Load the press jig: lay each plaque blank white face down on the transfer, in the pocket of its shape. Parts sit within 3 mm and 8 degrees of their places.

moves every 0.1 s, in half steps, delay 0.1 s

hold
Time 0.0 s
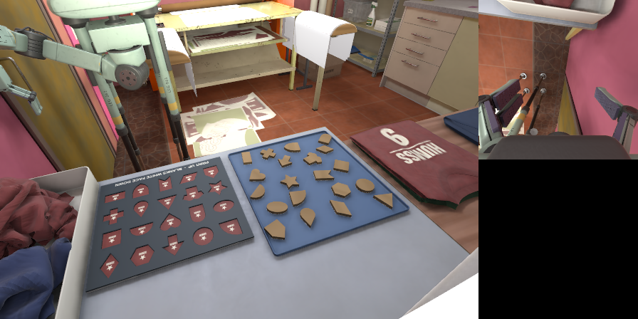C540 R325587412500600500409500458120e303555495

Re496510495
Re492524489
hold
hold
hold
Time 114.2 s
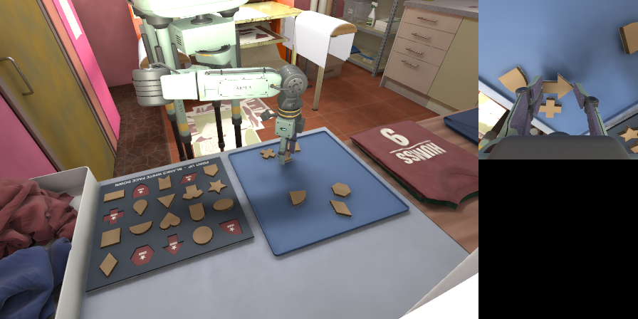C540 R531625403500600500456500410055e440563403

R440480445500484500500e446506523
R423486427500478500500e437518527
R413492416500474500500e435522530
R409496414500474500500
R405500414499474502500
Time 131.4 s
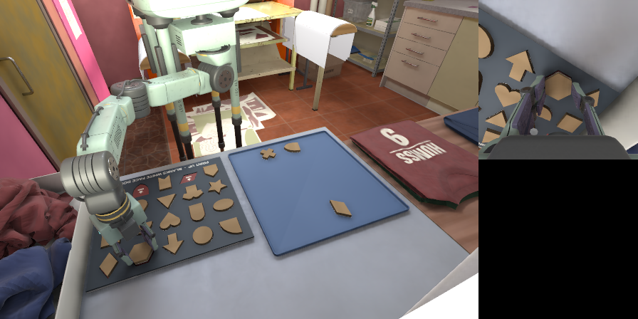C540 R435629323500600500433500426046e418578412

R500506500
hold
hold
R500502500500500500510
R500502500500500500505
hold
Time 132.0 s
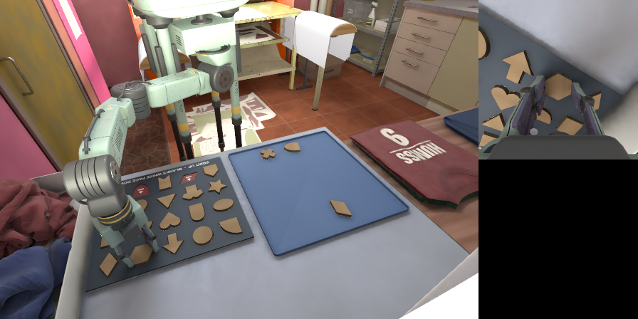C540 R435631323500600500433500426048e418578412

hold
R500494500
R500482500
R506472501500500500495
R512472503
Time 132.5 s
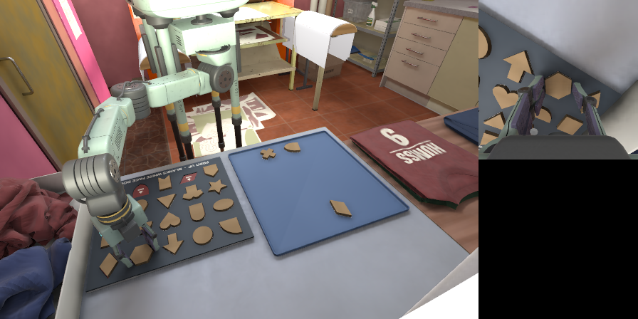C540 R435628324500600500433500426050e419577412

R535476507500496500500
R570478517500492500500e503482502
R599484523500490500500e508482498
R619488528500490500500e515490490
R629494530500488500500e524494484
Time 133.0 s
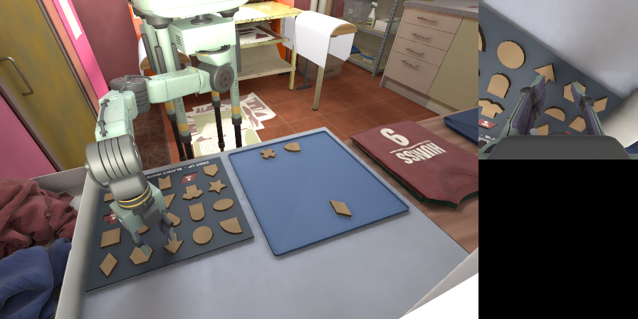C540 R453622328500600500438500422046e421573411

R629498530501488498500e531496479
R636500531501488498500e542498474
R633500532501488498500e548498471
R633500532500488500500e557498467
R634498530500488500500e564496468
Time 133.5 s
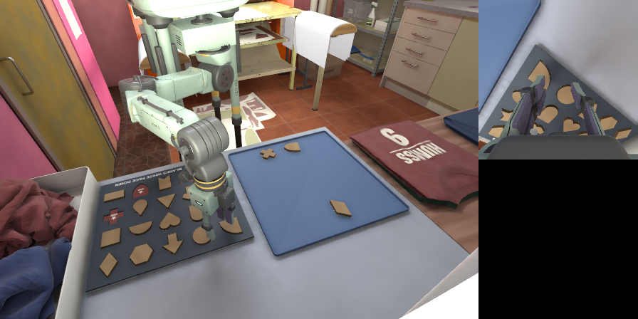C540 R489622336500600500447500415046e433572404

R633500532501488498500e571498468
R631500531501488498500e576498471
R628500529500488500500e581498474
R631500531500488500500e589500477
R633502532499488497500e595504478
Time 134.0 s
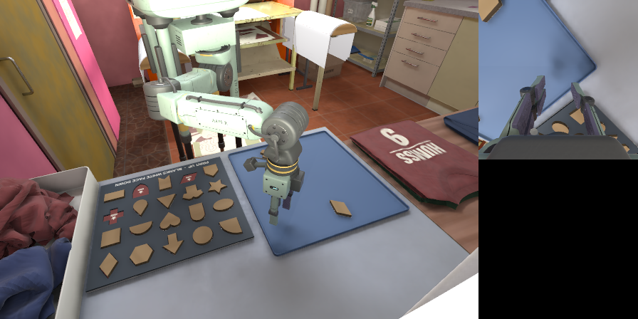C540 R526622345499600500457500410046e456571396

R628504529499488497500e595504485
R620508526500488500500e598504492
R611514525500490500500e593506498
R584518520498492499500
R545522511
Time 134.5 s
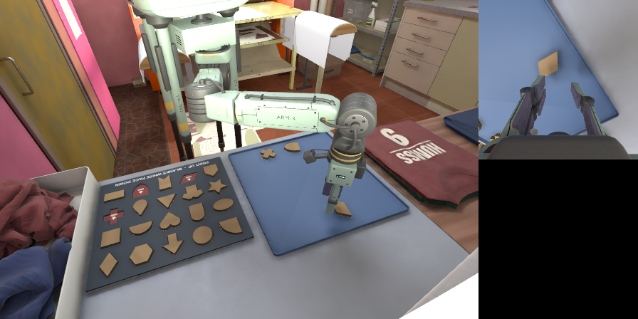C540 R559624353499600501467500406046e481573394

R517518503
R504510500
hold
hold
hold
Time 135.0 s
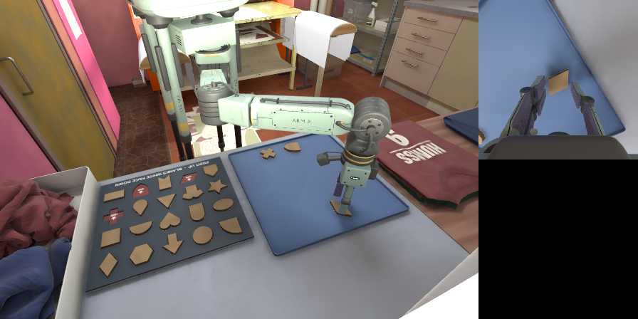C540 R563627353500600500468500405046e482574394

hold
R500512500
R500524500
R501522498
R501514498500498500486
R502506501
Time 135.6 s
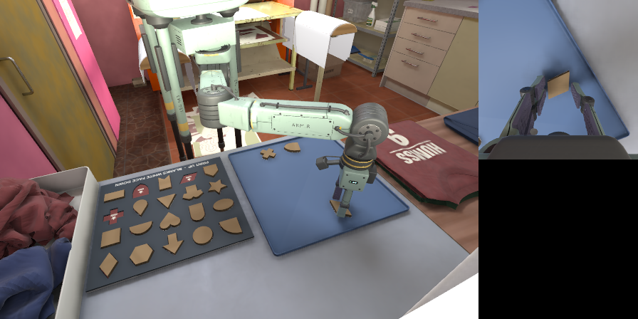C540 R563631353500600500468500405046e482576393

hold
R500500500
hold
R500500500500500500493
R500498500500500500504
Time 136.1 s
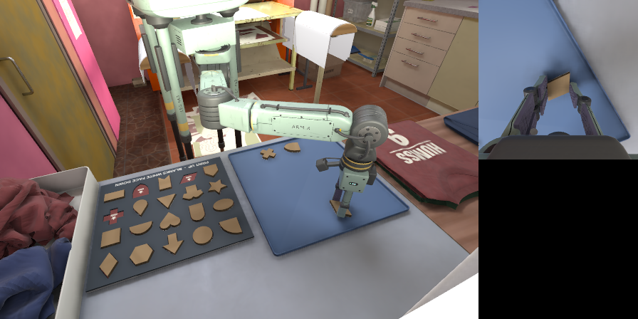C540 R563631353500600500469500405038e482577393

R500486500
R497470501500502500500
R492468502500504500500
R480472506500508500500e477478503
R448476515500518500500e443478501
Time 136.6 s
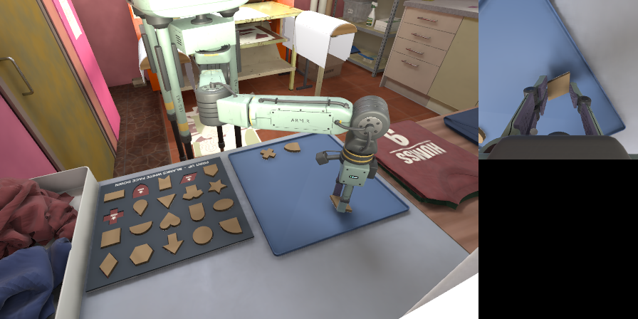C540 R561625354500600499466500406038e480573394

R416480526500530500500e406478504
R390486534503540499500
R378490538503544499500
R375496541502546501500e374488531
R369500542502548501500e374488542
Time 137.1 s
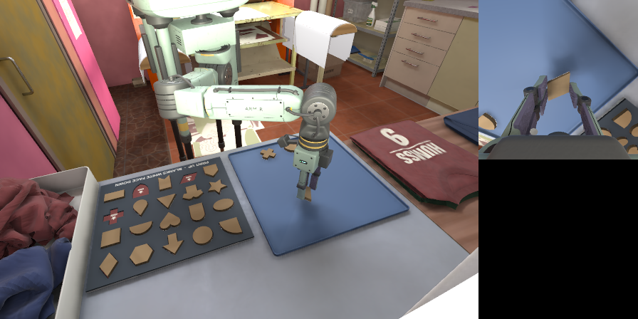C540 R532622363501600498434499425038e448569398

R371500543504548500500e379490553
R369500542504548500500e382490564
R372500541502548501500e388492572
R369500542502548501500e391494583
R369500542502548501500e400496591
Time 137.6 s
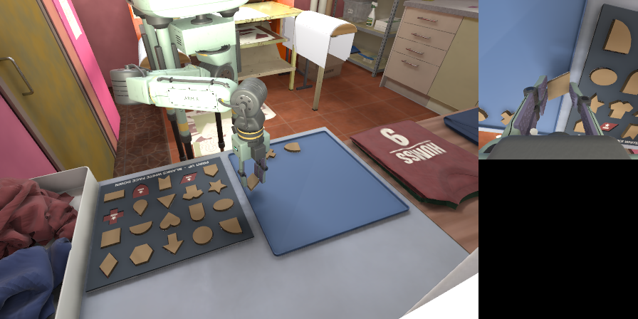C540 R497622375501600499408500461038e416566417

R369502542502548501500e410498598
R372504541502548501500e418500604
R372506541502548501500e425504611
R384512537502542501500e443506601
R401518531502536501500e456510588
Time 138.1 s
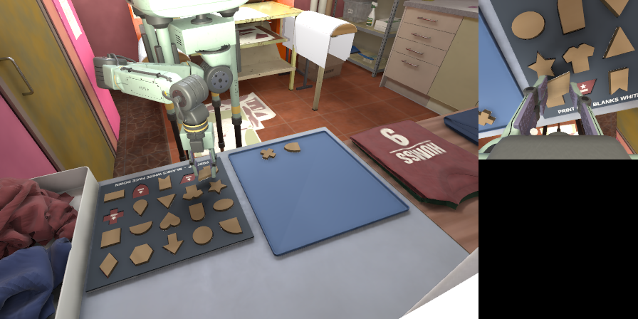C540 R462623386501600499400501504038e394567446

R439522519502524501500e474510554
R469522509502512501500
R489514503
R497504501
hold
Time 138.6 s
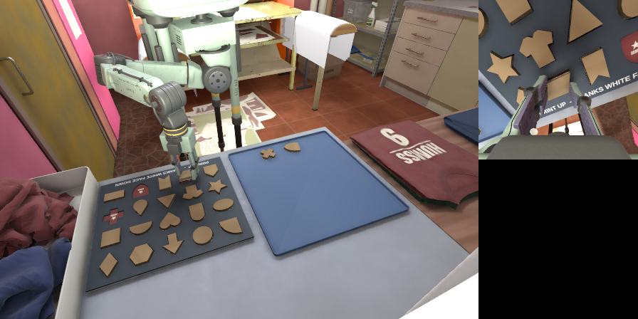C540 R453627389500600500401500515038e390569454

hold
R498508499
R498514499
R500514500
R500512500
R500508500
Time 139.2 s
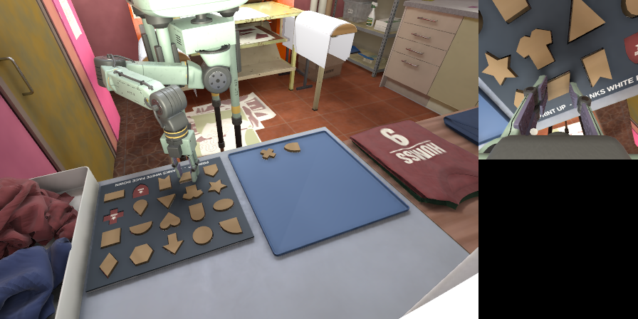C540 R453630389500600500401500515038e390571453

hold
hold
R500502500500500500510
R500502500500500500505
hold
hold
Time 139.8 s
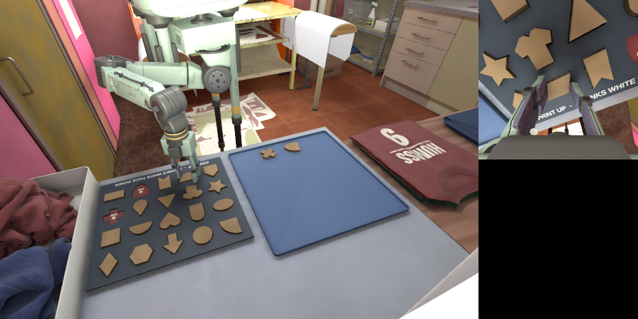C540 R453631389500600500401500515043e390571453

R501494498
R501482498
R503472502500500500518
R510472506
R532476513500498500500e508480491
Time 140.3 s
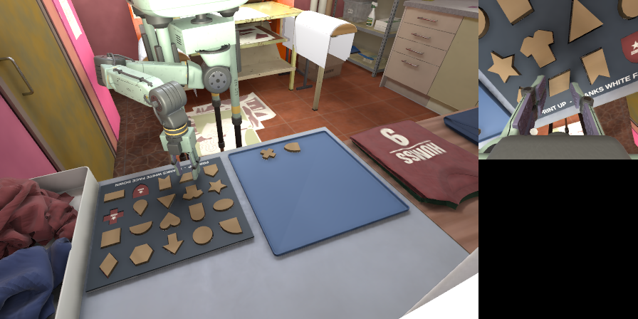C540 R454626389500600500401500515049e390569453

R563480524500496500500e517474475
R588484532500494500500e525472459
R606488541500494500500
R614494544500494500500
R622498546500492500500e555472421
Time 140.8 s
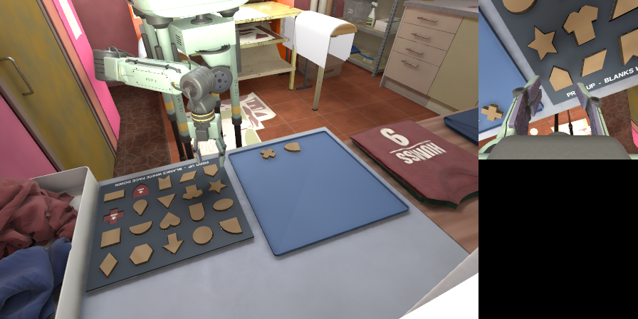C540 R479622399499600500401500510062e399562440

R617500546501492498500e562482418
R617500546501492498500e572506405
R617500546501494498500e586504405
R620502545501494498500e599504406
R617502546501492498500e607514413
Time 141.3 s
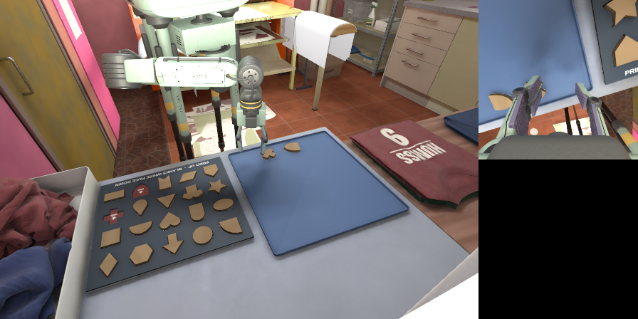C540 R511622411499600500400499504062e421559415

R619504547501492498500
R611510541499494497500
R599514537499494497500
R572518528
R543522514501498498500
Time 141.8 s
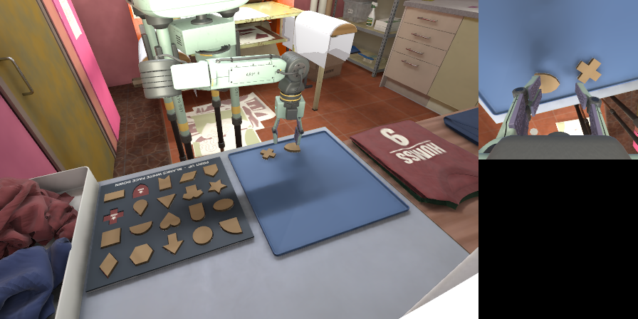C540 R539625422499600500400499498062e451559400

R518520504
hold
hold
hold
hold
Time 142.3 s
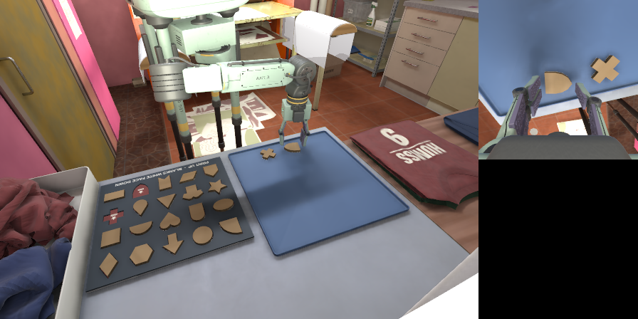C540 R541627423500600500400500497062e454560399

R498512499
R498524499e501502498
R500522500
R499514502500500500486
R499508502
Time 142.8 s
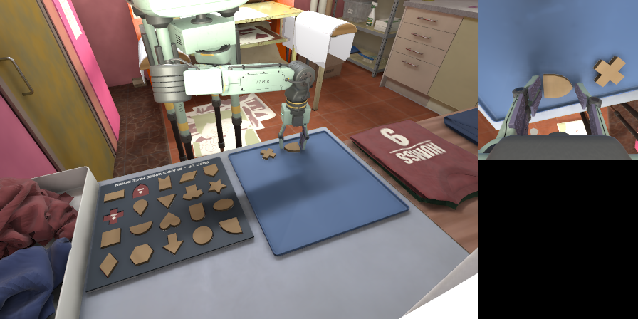C540 R541631423500600500400500497061e454561399

hold
hold
hold
hold
R500496500500500500493
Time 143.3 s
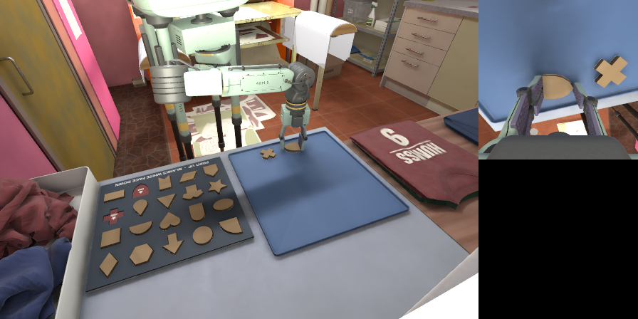C540 R541632423500600500400500497053e454561399

R500484500500500500504
R498472499
R493468496500502500500
R480472490500506500500e476508504
R450476479500514500500e444528508
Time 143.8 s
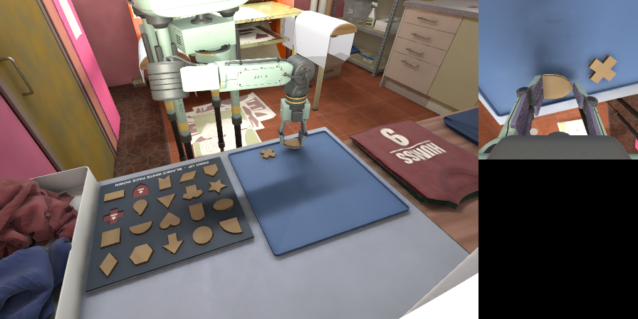C540 R539625422500600500400500499053e451560400

R418480469500524500500e410524525
R394486459500532500500e382512548
R379490452501536503500e372508565
R371496450501538503500
R373500451499538502500e385512589
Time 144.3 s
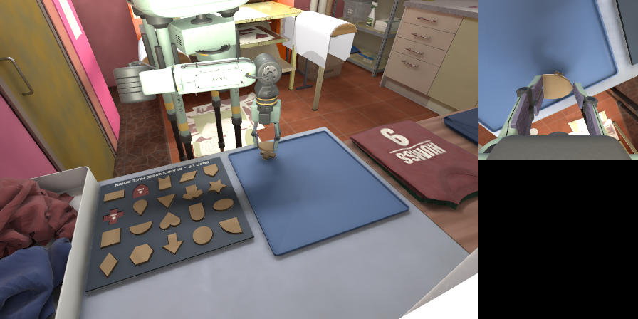C540 R510622411501600500404501529053e420566414

R371500450499538502500e397500601
R370500452501540503500e410502602
R370500452501540503500e425510597
R373502451499538502500e440514590
R372502453499538502500e450514586
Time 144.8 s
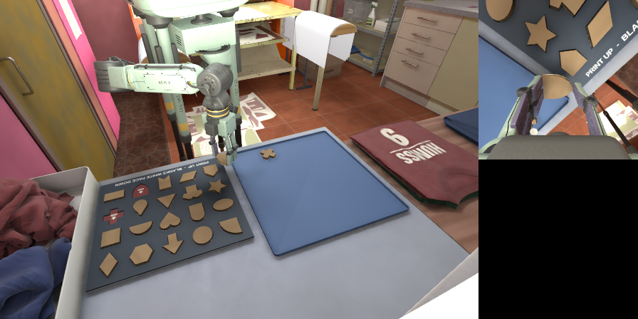C540 R475622397501600500421501562053e396569441

R369500453499538502500e462512578
R374500454499536502500e472510565
R374502456502538501500e479508553
R368504455502540501500e485506544
R374506456499538502500e490508531
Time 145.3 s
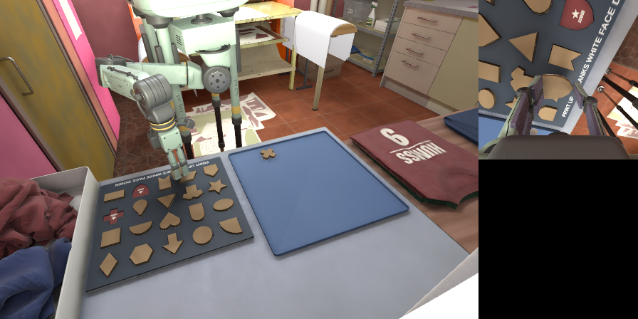C540 R439622385501600501449500586053e388572459

R388512460498532503500e494506522
R406518466499528502500e497508510
R437522476499518502500e497510505
R471524487499508502500
R488516493
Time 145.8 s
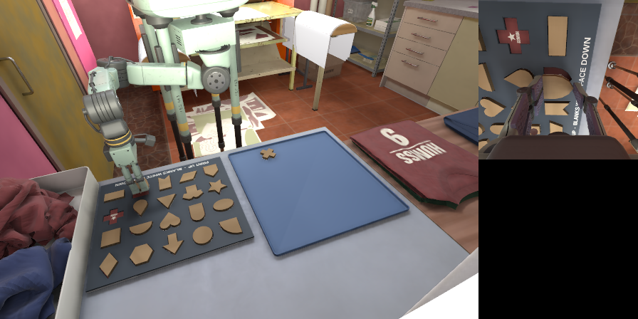C540 R418627378501600500469500595053e387575462

hold
hold
hold
R503508499
R502514501
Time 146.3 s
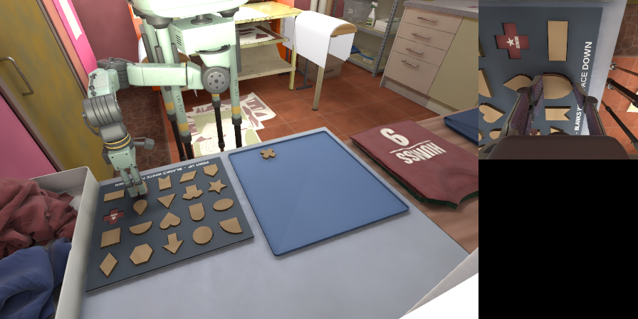C540 R417628377500600500469500595053e387576462

R500516500
R500512500
R500508500
hold
hold
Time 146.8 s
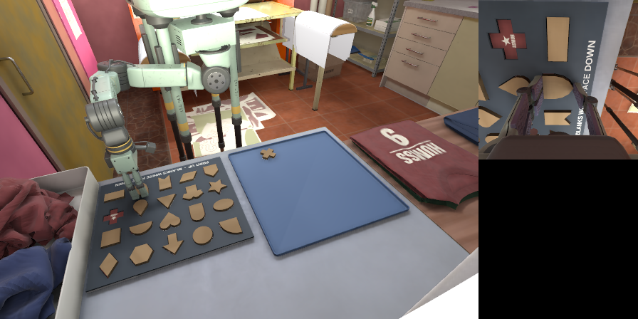C540 R417631378500600500468500595053e386577462

R500502500500502500500
R500502500500502500510
R500502500500500500505
hold
hold
hold
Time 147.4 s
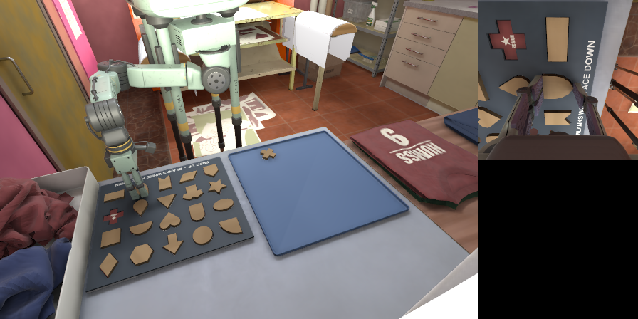C540 R417631378500600500469500595053e386578462

hold
hold
R500500500
R500494500
R500482500
R504472500
